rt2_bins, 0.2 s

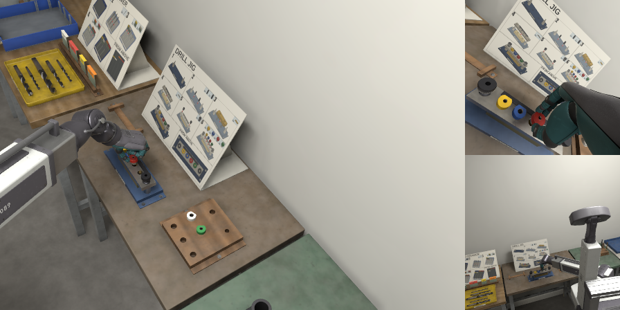R 561 390 102, 0 0 -100, 100 9 0, 19, tips 16 29 122, 24 62 123, 7 64 123, -8 29 64, -17 31 56. Base. Camera 361 -523 1093, 36 59 -72, 89 -44 9

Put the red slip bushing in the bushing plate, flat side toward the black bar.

0 128 128 126 128 129 128 244 128 128 128 128 128 128 128 128 128 128 128 128 128 128 128 128 128 128
